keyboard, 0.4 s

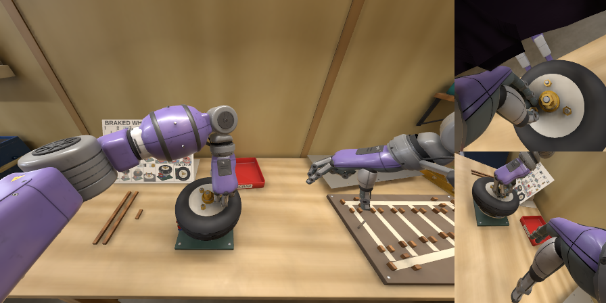R 266 289 251, 0 100 0, -71 0 71, 96, tips 15 -12 123, 23 106 124, 6 106 125, -10 40 66. L -23 364 304, -4 97 26, -17 -26 95, 11, tips 15 -32 124, 23 -57 125, 7 -58 124, -10 -42 60. Base. Head 0 34. Camera 1359, 0 56 83, 100 0 0

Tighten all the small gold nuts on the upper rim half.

L> z10 thumb 0 2 0 index 1 -8 1 middle 0 -3 1 ring 0 1 4
